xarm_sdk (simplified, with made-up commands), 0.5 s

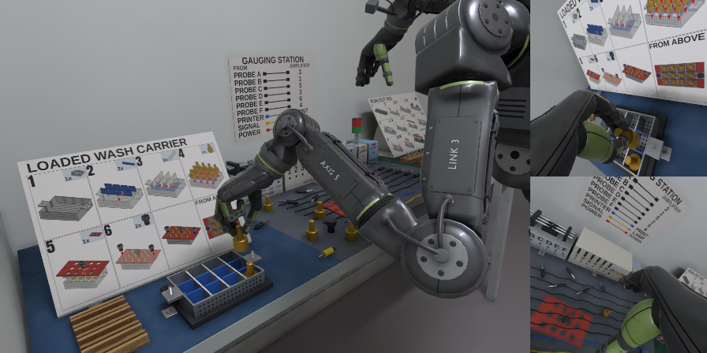R 424 51 363, 0 0 -100, 100 0 0, 96, tips 15 -12 123, 21 106 124, 4 106 125, -13 107 122, -28 104 102. L 252 516 112, 3 5 -100, -48 -88 -6, 5, tips 15 -38 123, 23 -57 124, 7 -59 125, -10 -42 56, -22 -42 51. Base. Camera -326 694 394, 89 -36 -29, -40 -92 -6
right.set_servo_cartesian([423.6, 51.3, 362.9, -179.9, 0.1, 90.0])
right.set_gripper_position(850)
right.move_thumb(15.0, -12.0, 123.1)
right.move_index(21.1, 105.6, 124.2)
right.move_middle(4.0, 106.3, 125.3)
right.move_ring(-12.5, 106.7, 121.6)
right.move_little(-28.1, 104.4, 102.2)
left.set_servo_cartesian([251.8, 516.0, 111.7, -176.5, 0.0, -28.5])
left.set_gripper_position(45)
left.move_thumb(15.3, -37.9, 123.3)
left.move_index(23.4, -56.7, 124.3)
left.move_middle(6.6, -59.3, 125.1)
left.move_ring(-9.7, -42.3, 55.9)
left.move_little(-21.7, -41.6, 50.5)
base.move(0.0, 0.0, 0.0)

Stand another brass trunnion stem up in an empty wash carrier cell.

right.set_servo_cartesian([423.5, 51.2, 362.9, -179.9, 0.1, 90.0])
left.set_servo_cartesian([205.5, 547.9, 91.7, -176.1, 0.0, -30.0])
left.set_gripper_position(0)
left.move_thumb(15.5, -50.8, 118.4)
left.move_index(22.3, -51.4, 122.3)
left.move_middle(6.1, -50.3, 121.1)
left.move_ring(-9.8, -42.4, 55.7)
left.move_little(-21.1, -40.8, 51.0)
base.move(-0.1, 0.1, 0.0)
